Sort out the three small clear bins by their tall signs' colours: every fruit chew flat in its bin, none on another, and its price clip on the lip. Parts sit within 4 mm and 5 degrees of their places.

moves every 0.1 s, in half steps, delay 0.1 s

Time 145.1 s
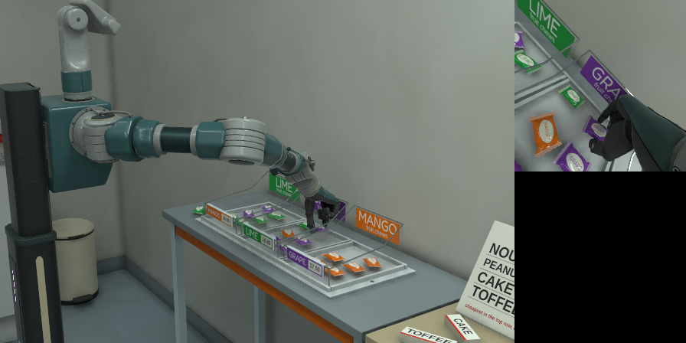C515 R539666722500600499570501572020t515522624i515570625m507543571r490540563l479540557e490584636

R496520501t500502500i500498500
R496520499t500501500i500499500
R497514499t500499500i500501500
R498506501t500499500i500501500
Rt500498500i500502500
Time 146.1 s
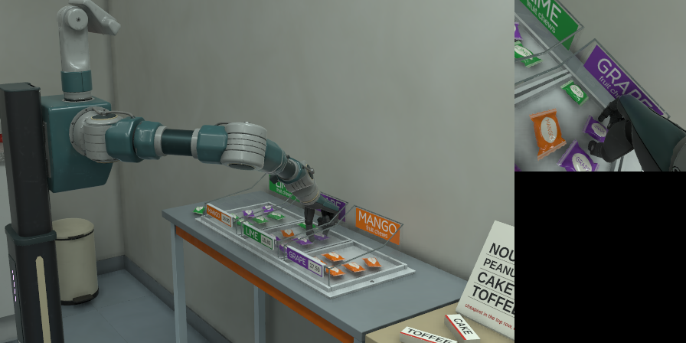C515 R539671722499600500571501571025t514519625i515574625m507543571r490540563l479540557e490587637

R477470506500518500500
R456450513500532500500i500501500m500500501r500500501l500500501
R440442517500546500500t500499500i500502500m500500502r500500502e499474504
R433454521500556500500r500500502l500500501e505482521
R433478521498558501500m500500502r500500502l500500501e510496541
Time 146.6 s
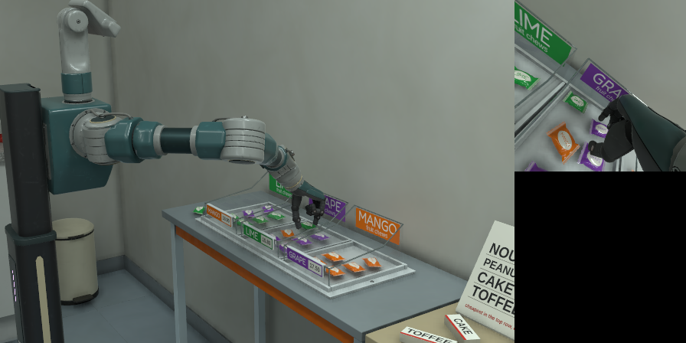C515 R530661725500600500587500549026t514518624i515575625m507543573r490540564l478540558e490583636

R443508520498550501500
R455530516498540501500
R471526508500524500500l501499501
R484514503500510500500
R492504501
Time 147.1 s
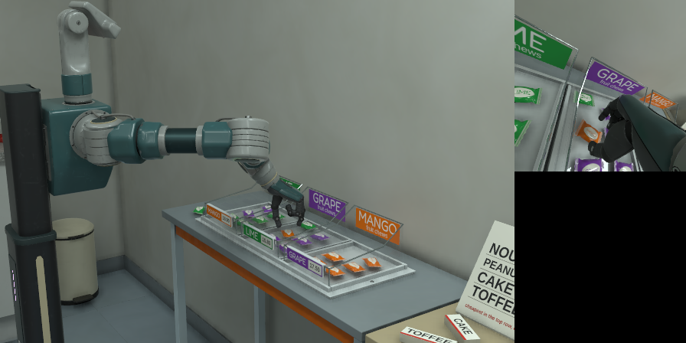C515 R519664728500600501599500515027t514518624i515576625m507543574r490540566l479539559e492585646

hold
hold
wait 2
R498508501
R498516501
R496526501
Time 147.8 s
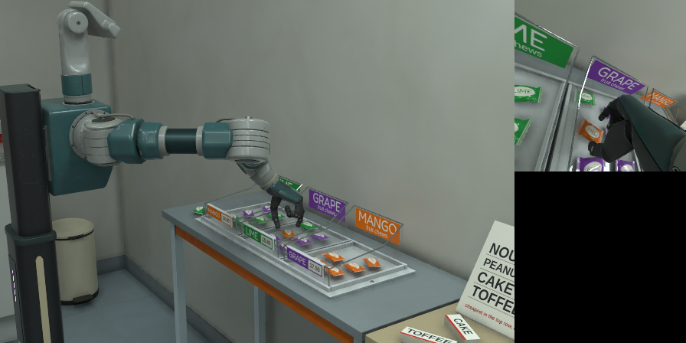C515 R518665728500600500599500515027t514518624i515576625m507543574r490540566l479539560e492586646

R496528501t500503500i500497500
R498524501t500505500i500495500
R498518501t500505500i500495500
Rt500505500i500494500
Rt500505500
